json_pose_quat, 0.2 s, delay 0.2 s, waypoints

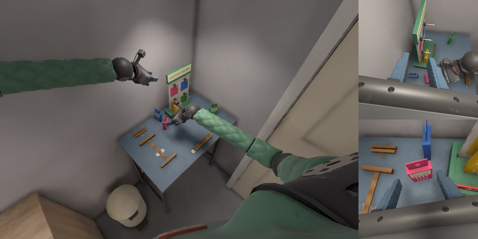R 790 -247 883, 53 47 -71, 66 -75 0, 69. L 827 -179 1208, 44 -65 -61, -89 -37 -25, 36. Base. Head -23 49. Camera 137 -33 1694, 60 -25 -76, -39 -92 0
{"right": {"position": [0.790, -0.247, 0.883], "rotation": [0.136, -0.865, -0.326, -0.357], "gripper": 0.069}, "left": {"position": [0.827, -0.179, 1.208], "rotation": [0.140, 0.715, -0.544, 0.416], "gripper": 0.036}, "base": [0.000, 0.000, 0.000], "head": [-0.396, 0.858]}

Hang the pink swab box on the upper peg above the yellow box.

{"right": {"position": [0.815, -0.229, 0.852], "rotation": [0.136, -0.866, -0.324, -0.357]}, "left": {"position": [0.828, -0.179, 1.208], "rotation": [0.140, 0.715, -0.544, 0.415]}, "base": [0.000, 0.000, 0.001]}
